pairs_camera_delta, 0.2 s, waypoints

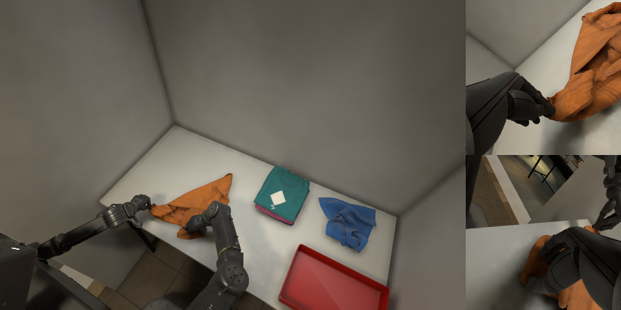R -153 337 1067, -3 63 78, -100 2 -5, 36, tips 12 15 104, 18 64 105, 3 64 105, -11 64 102, -23 67 92. L -372 232 1093, 7 49 87, -33 84 -44, 0, tips 11 -43 103, 20 -36 103, 3 -46 107, -10 -38 102, -23 -40 92. Base. Camera 1069, -1 -62 -78

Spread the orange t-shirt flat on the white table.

R: position x=-1 y=+4 z=+7 rotation rx=+0.0 ry=+0.3 rz=-0.2 thumb thumb_x=+0 thumb_y=+0 thumb_z=+0 index index_x=+0 index_y=+0 index_z=+0 middle middle_x=+0 middle_y=+0 middle_z=+0 ring ring_x=+0 ring_y=+1 ring_z=+0 little little_x=+0 little_y=+0 little_z=+0 | L: position x=+0 y=+0 z=+0 thumb thumb_x=+4 thumb_y=-19 thumb_z=-9 index index_x=-3 index_y=+6 index_z=-3 middle middle_x=+1 middle_y=+10 middle_z=-5 ring ring_x=+0 ring_y=-1 ring_z=+0 little little_x=+0 little_y=+0 little_z=+0 | base forward=+0 left=+0 turn_left=+0.0
